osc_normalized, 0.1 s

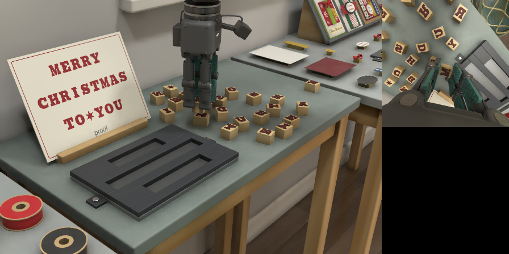R 651 129 837, -1 -1 -100, -76 65 0, 27. Camera -105 499 1195, 81 -38 -45, -41 -91 2

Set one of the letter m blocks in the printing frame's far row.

[-0.035, 0.096, -0.001, 0.004, 0.004, 0.271, 1.00]
